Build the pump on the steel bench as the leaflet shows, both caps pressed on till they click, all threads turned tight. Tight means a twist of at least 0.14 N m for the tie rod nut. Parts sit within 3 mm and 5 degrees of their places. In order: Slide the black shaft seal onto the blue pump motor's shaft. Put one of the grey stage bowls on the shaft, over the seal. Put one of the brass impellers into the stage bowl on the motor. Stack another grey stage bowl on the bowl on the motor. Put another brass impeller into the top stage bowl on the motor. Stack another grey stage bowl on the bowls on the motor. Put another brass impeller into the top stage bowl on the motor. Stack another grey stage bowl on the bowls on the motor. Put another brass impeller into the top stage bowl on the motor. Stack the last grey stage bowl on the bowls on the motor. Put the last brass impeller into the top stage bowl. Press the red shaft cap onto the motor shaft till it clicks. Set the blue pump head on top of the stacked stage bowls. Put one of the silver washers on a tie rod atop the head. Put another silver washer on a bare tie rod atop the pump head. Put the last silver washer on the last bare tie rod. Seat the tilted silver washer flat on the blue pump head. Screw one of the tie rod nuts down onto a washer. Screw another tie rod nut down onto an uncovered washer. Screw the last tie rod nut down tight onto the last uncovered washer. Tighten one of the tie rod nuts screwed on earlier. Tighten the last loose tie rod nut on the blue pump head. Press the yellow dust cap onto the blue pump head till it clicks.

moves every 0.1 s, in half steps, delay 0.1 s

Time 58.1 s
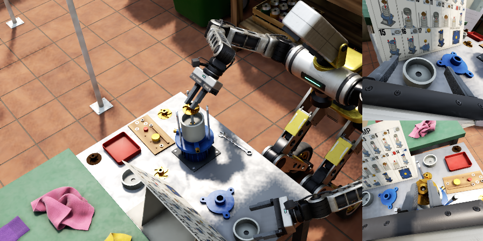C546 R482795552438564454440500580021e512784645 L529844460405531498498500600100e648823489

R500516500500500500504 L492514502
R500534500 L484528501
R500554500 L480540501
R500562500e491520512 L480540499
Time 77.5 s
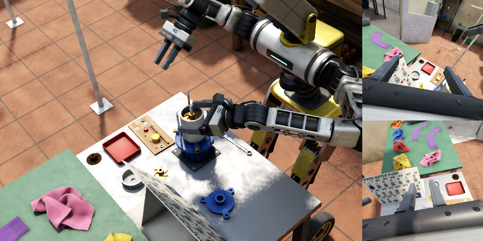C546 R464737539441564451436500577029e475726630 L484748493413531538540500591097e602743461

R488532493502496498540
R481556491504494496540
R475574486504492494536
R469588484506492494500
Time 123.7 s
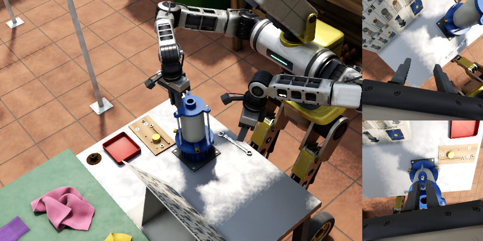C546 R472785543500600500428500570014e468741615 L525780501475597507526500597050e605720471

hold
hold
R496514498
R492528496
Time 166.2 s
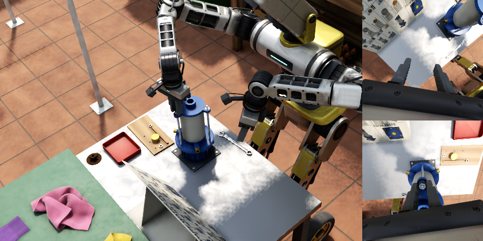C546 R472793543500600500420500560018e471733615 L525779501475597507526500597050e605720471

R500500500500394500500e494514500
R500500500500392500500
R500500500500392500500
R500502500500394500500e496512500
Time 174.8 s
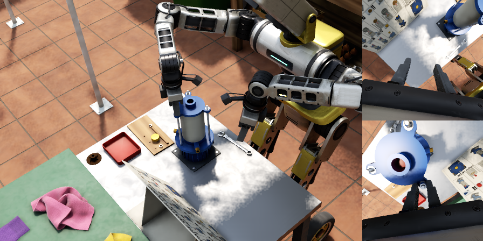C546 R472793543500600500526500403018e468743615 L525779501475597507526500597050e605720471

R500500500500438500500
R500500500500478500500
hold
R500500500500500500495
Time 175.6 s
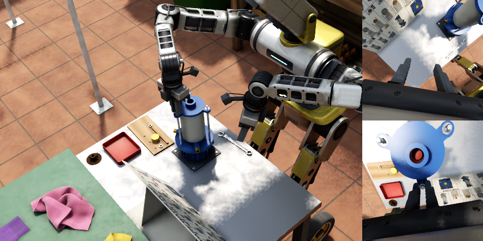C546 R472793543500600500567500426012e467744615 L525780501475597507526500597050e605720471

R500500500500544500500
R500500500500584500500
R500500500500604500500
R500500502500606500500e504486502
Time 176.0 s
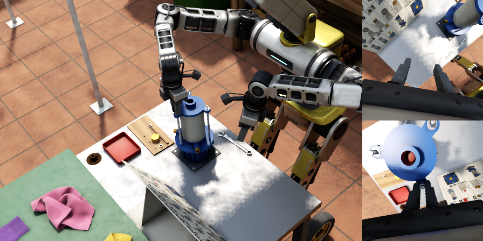C546 R472793543500600500540500408012e467743615 L525779501475597507526500597050e605720471

R500500502500606500500
R500500502500608500500
R500500502500608500500
R500500502500606500500e506482500
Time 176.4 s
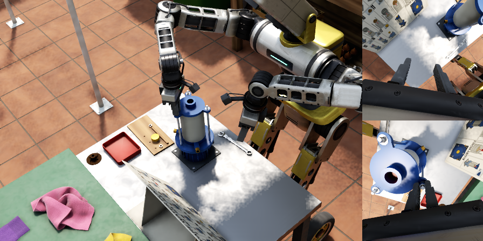C546 R472793543500600500462500408012e468741615 L525780501475597507526500597050e605720471

R500500502500606500500
R500500502500608500500
R500500502500608500500
R500500502502608500500
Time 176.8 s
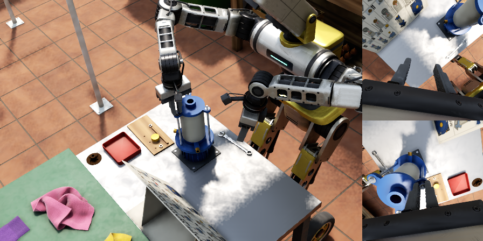C546 R472793543500600500407500464012e469738615 L525779501475597507526500597050e605720471

R500500502502606500500e506482498
R500500502500606500500
R500500502500608500500
R500500502500608500500e508482498
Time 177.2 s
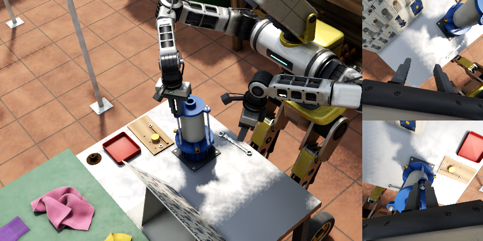C546 R472793543500600500409500542012e470735615 L525779501475597507526500597050e605720471

R500500502500606500500
R500500502502606500500
R500500502500608498500
R500500502500608500500e510478499
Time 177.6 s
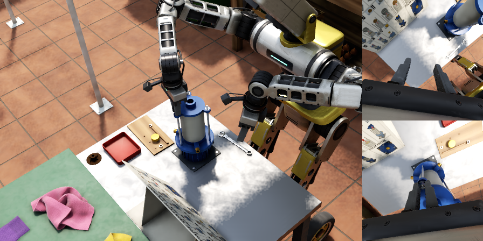C546 R472793543500600500467500594012e472731615 L525780501475597507526500597050e605720471

R500500502502608500500
R500500502502606500500
R500500502500606500500
R500500502500608500500e514476495
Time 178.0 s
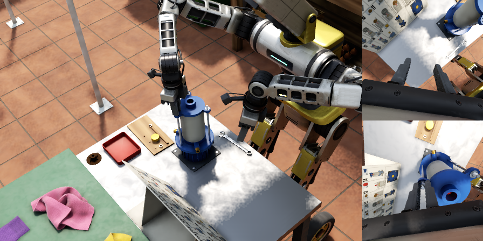C546 R472793543500600500546500589012e474727615 L525779501475597507526500597050e605720471

R500500502500608500500
R500500502500600500500
R500500502500562500500
R500500502500522500500
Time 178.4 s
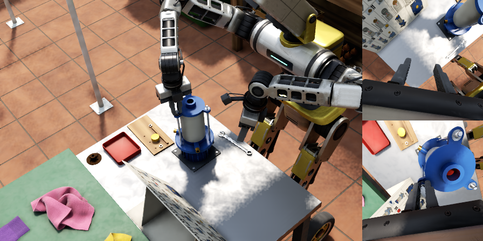C546 R472793543500600500595501530012e476723614 L525780501475597507526500597050e605720471

hold
hold
R500500502502498500510
R500500502502498500506
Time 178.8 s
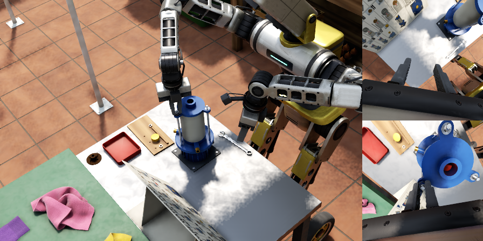C546 R472793543500600499598501520012e477722614 L525779501475597507526500597050e605720471

R500500500
hold
R500500498500492500500
R500500500500456500500
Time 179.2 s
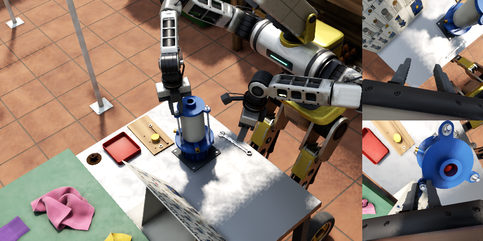C546 R472793543500600500598500521018e477722613 L525779501475597507526500597050e605720471

R500500500500416500500
R500500500500396500500
R500500500500392498500
R500500500500392500500e490516503
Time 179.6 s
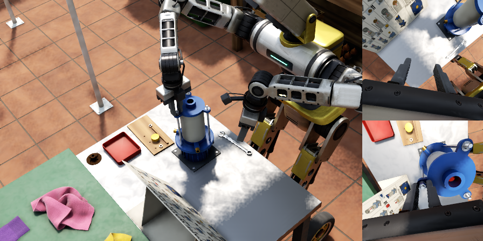C546 R472793543500600500574500567018e475726614 L525779501475597507526500597050e605720471

R500500500500394500500
R500500500500394500500
R498500500500394500500
R500500500500392500500
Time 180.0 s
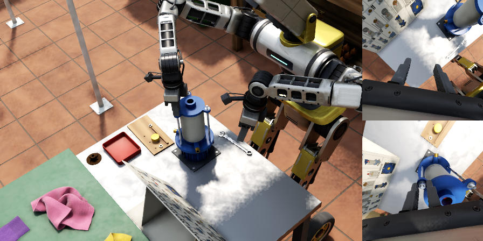C546 R472793543500600500503500600018e472730615 L525779501475597507526500597050e605720471

R500500500500392500500e494514502
R500500500500394500500
R500500500500394500500
R500500500500392500500
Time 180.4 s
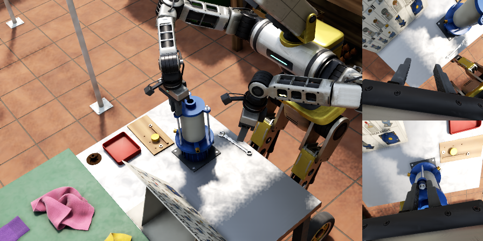C546 R472793543500600500437500578018e471733615 L525780501475597507526500597050e605720471

R500500500500392500500e496512502
R500500500500394500500
R502500500500394500500
R500502500500392500500
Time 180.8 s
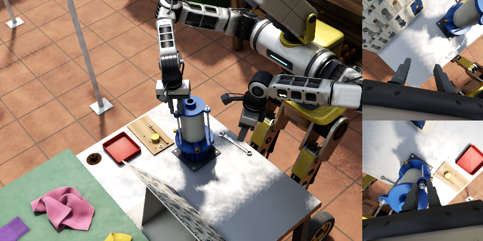C546 R472793543500600500400500499018e469737615 L525780501475597507526500597050e605720471

R500500500500392500500e496510500
R500500500500394500500
R500500500500394500500
R500502500500392500500
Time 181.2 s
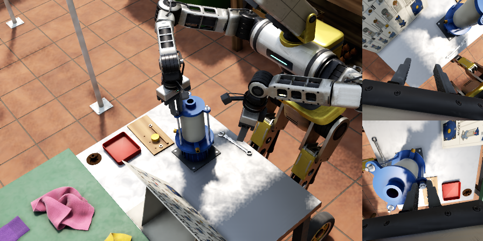C546 R472793543500600500432500427018e468740615 L525779501475597507526500597050e605720471

R500500500500392500500e498508498
R500500500500394500500
R500498498500394500500
R500500500502392500500
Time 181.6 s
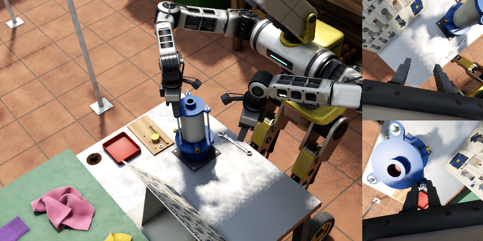C546 R472793543500600500505500400018e468742615 L525780501475597507526500597050e605720471

R500502500500400500500e498508498
R500500500500438500500
R500500500500478500500
hold
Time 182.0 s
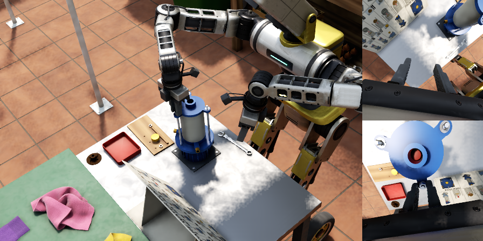C546 R472794543500600500566500425018e467744615 L525779501475597507526500597050e605720471

R500500500500500500495
hold
R500500500500500500496
hold
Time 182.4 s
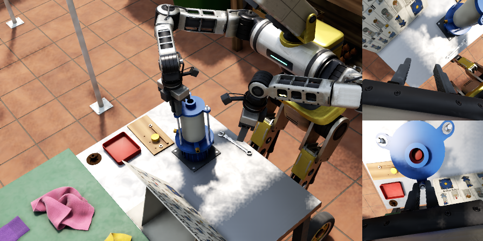C546 R472794543500600500567500426013e467744615 L525779501475597507526500597050e605720471

R500500500500508500496
R500500500500546500500
R500500500500584500500
R500500502500602500500e504486500
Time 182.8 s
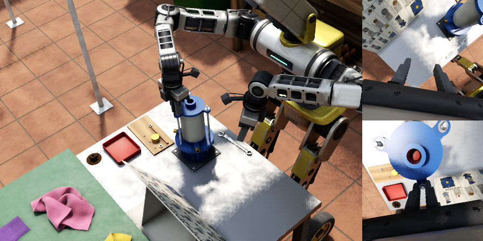C546 R472794543500600500556500417012e467744615 L525779501475597507526500597050e605720471

R500500502500606500500
R500500502500608500500
R500500502500608500500
R500500502500606500500e504484500
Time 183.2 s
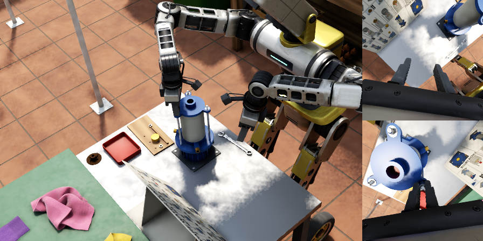C546 R472794543500600500481500402012e468742615 L525780501475597507526500597050e605720471

R500500502500606500500
R500500502500606500500
R500500502500608500500
R500500502500608498500e506484498
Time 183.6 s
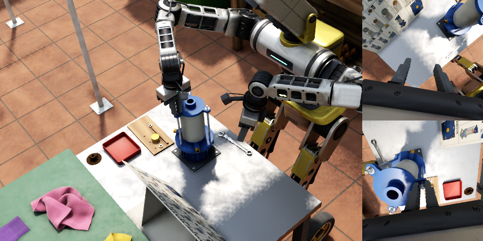C546 R472794543500600500416499445012e469739615 L525779501475597507526500597050e605720471

R500500502500606498500
R500500502500606500500
R500500502502606500500
R500500502502608500500e506484498
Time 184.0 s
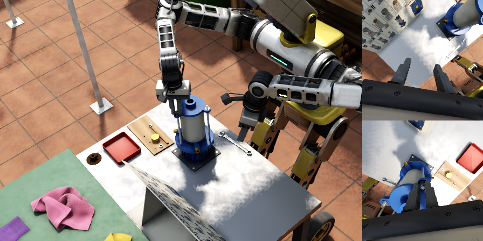C546 R472794543500600499403500522012e470736615 L525780501475597507526500597050e605720471

R500500502500608500500
R500500502500606500500e508480498
R500500502500606500500
R500500502500606500500
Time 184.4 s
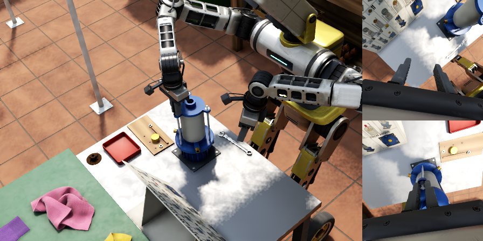C546 R472794543500600500448500586012e471732615 L525779501475597507526500597050e605720471

R500500502500606498500
R500500502500608498500e510480497
R500500502500608500500
R500500502502606500500
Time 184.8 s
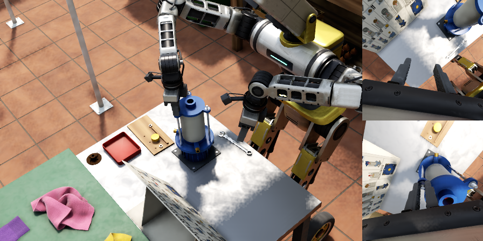C546 R472794543500600500526500597012e473729615 L525780501475597507526500597050e605720471

R500500502502606500500
R500500502500608500500
R500500502500600500500e514476495
R500500502500562500500
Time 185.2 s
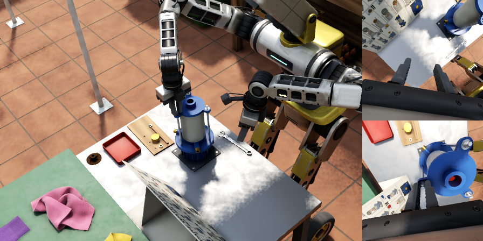C546 R472794543500600500588500548012e475725614 L525780501475597507526500597050e605720471

hold
hold
hold
R500500502502500500510
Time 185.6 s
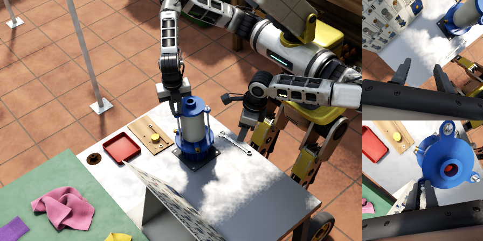C546 R472794543500600499597500522012e476723614 L525780501475597507526500597050e605720471

R500500502502500500506
hold
hold
R500500498500474500500
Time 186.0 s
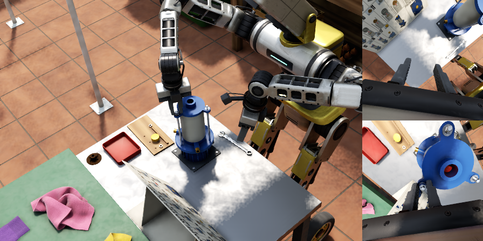C546 R472794544500600500598500522018e476723613 L525779501475597507526500597050e605720471

R500500498500432500500
R500500500500404500500
R500500500500394500500
R500500500500392500500
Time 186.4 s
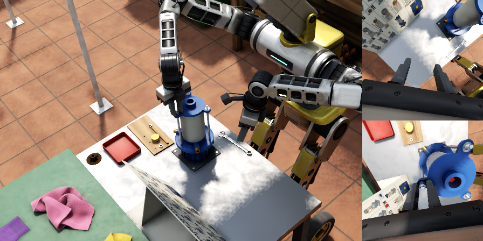C546 R472794543500600500573500568018e475725614 L525779501475597507526500597050e605720471

R500500500500394500500
R500500500500394500500e492516504
R500500500500392500500
R500500500500392500500
